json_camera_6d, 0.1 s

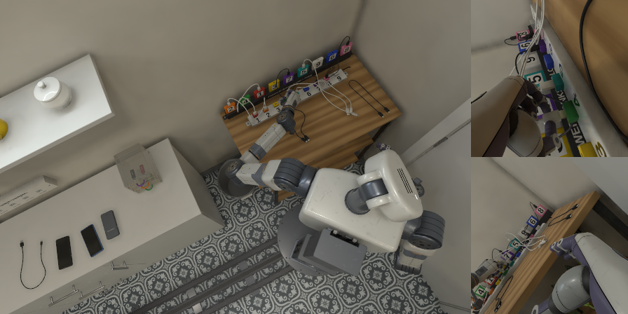R 668 -6 1413, -91 -34 22, 39 -89 23, 96, tips 15 -12 123, 21 106 124, 4 106 125, -13 107 122, -28 104 102. L 256 -318 1533, -37 -56 74, -85 53 -2, 4, tips 17 -34 106, 18 -60 108, 7 -45 63, -10 -43 56, -22 -41 51. Base. Camera 2256, -13 -31 -94
{"right": {"position": [0.668, -0.006, 1.413], "rotation": [-0.119, -0.294, -0.948, 0.391, -0.892, 0.227], "gripper": 0.096, "thumb": [0.015, -0.012, 0.123], "index": [0.021, 0.106, 0.124], "middle": [0.004, 0.106, 0.125], "ring": [-0.013, 0.107, 0.122], "little": [-0.028, 0.104, 0.102]}, "left": {"position": [0.256, -0.318, 1.533], "rotation": [0.377, 0.638, 0.672, -0.850, 0.527, -0.023], "gripper": 0.004, "thumb": [0.017, -0.034, 0.106], "index": [0.018, -0.060, 0.108], "middle": [0.007, -0.045, 0.063], "ring": [-0.010, -0.043, 0.056], "little": [-0.022, -0.041, 0.051]}, "base": [0.000, 0.000, 0.000]}

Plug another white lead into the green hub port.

{"right": {"position": [0.668, -0.007, 1.413], "rotation": [-0.119, -0.294, -0.948, 0.391, -0.892, 0.227], "gripper": 0.096, "thumb": [0.015, -0.012, 0.123], "index": [0.021, 0.106, 0.124], "middle": [0.004, 0.106, 0.125], "ring": [-0.013, 0.107, 0.122], "little": [-0.028, 0.104, 0.102]}, "left": {"position": [0.255, -0.317, 1.535], "rotation": [0.376, 0.639, 0.671, -0.850, 0.527, -0.025], "gripper": 0.000, "thumb": [0.019, -0.046, 0.099], "index": [0.021, -0.045, 0.099], "middle": [0.006, -0.045, 0.063], "ring": [-0.010, -0.043, 0.057], "little": [-0.021, -0.041, 0.051]}, "base": [0.000, 0.000, 0.000]}
